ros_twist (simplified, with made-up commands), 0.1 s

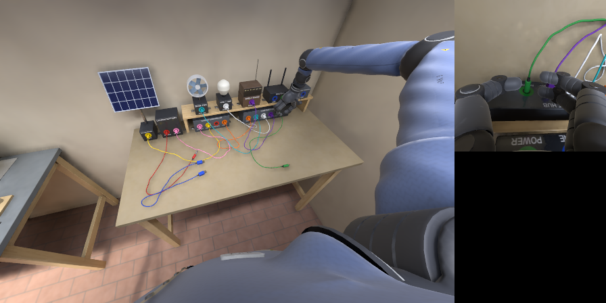R 886 -615 920, 12 13 -98, -10 99 11, 29, tips 0 -26 159, 15 25 160, -15 25 160. Base. Head -15 49. Camera 134 -29 1546, 63 -16 -76, -26 -97 0

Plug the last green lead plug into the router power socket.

twist: {linear: {x: -0.226, y: 0.015, z: 0.071}, angular: {x: -0.02, y: -0.03, z: -0.57}}
gripper: {position: 0.029}
thumb: {thumb_x: 0.000, thumb_y: 0.000, thumb_z: 0.000}
index: {index_x: 0.000, index_y: 0.000, index_z: 0.000}
middle: {middle_x: 0.000, middle_y: 0.000, middle_z: 0.000}
cmd_vel: {linear: {x: 0.000, y: 0.000}, angular: {z: 0.00}}
head: {pan: 0.00, tilt: 0.00}
